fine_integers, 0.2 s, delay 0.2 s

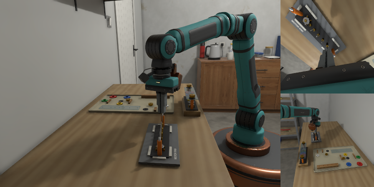R 722 400 904, 0 0 -100, 73 -68 0, 3. Camera 871 1058 1160, -10 -96 -27, -99 12 -5
72203,40017,90395,-28769,-12583,-5,263

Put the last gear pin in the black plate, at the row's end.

72269,40035,89169,-28770,-12583,-6,0
